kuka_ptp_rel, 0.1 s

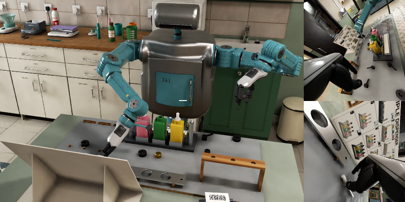R joints 107 8 -116 63 61 -80 64, 664 -171 61, -10 -48 -87, 98 -20 0, 15, tips 15 26 124, 16 69 126, 7 43 74. L joints 100 76 -60 107 106 -82 -10, 465 330 254, -1 0 -100, -71 71 0, 11, tips 15 -28 124, 15 -65 126, 6 -43 74. Torso joints 243. Base. Camera 1622 247 834, -86 -21 -46, -24 97 0

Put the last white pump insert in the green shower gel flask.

R: PTP_REL {A1 -0.57, A2 0.28, A3 -0.19, A4 0.28, A5 -0.51, A6 0.47, A7 0.46}
R: GRIP(4.8)
L: PTP_REL {A1 0.01, A2 -0.02, A3 0.00, A4 0.06, A5 -0.02, A6 0.00, A7 0.06}
L: GRIP(10.4)
